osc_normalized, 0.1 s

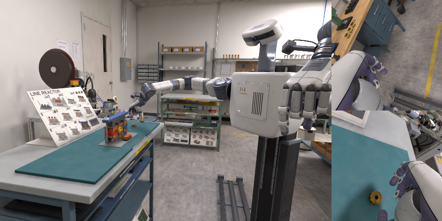R 410 -656 923, -1 0 -100, 31 -95 -1, 31, tips 16 15 107, 16 78 107, 6 44 74, -10 40 66, -22 39 59. L 470 370 1124, 0 0 -100, -100 0 0, 45, tips 15 -6 124, 15 -88 126, 7 -44 74, -10 -40 66, -21 -39 60. Base. Camera 905 588 1223, -50 -85 -18, -87 50 2

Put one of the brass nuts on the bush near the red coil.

[0.002, -0.010, -0.029, -0.007, -0.002, -0.001, 0.36, 0.000, 0.000, 0.000, 0.000, 0.000, 0.000, 0.000, 0.000, 0.000, 0.000, 0.000, 0.000, 0.000, 0.000, 0.000, 0.000, 0.000, 0.000, 0.000, 0.000, 0.000, 0.06, 0.000, 0.000, 0.000, 0.000, 0.000, 0.000, 0.000, 0.000, 0.000, 0.000, 0.000, 0.000, 0.000, 0.000, 0.000, 0.000, 0.000, 0.000]
